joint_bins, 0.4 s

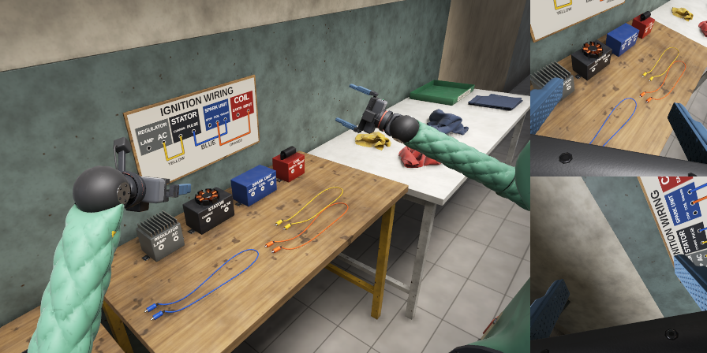R joints 36 62 -20 113 16 -15 -23, 851 -432 446, 91 31 28, 18 30 -94, 110. L joints 51 51 -19 118 -98 71 -2, 759 267 436, 60 -66 -46, -75 -66 -4, 110. Torso joints 676. Camera 35 482 830, 72 -50 -47, -59 -80 -6

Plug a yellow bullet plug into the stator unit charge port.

154 113 99 95 70 204 127 255 128 128 128 128 128 128 128 255 128
